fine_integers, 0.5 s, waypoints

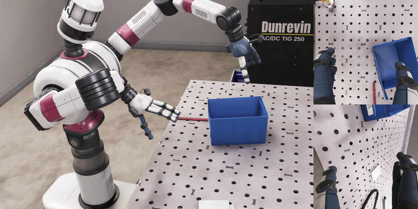R 418 -48 159, 70 3 -72, 72 3 70, 126, tips 0 -75 145, 23 74 147, 0 72 149, -23 74 147. L 677 301 236, 37 6 -93, 0 -100 -7, 126, tips 0 76 145, 23 -74 146, 0 -74 146, -23 -74 146. Camera 869 -1069 914, -35 78 -51, 93 36 -10
41791,-4820,15940,17355,18137,7369,12610,0,-7536,14537,2303,7391,14682,0,7237,14906,-2303,7392,14682,67709,30086,23607,-30206,253,-5715,12610,0,7575,14455,2303,-7409,14635,0,-7409,14635,-2303,-7409,14635

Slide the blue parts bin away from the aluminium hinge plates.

done
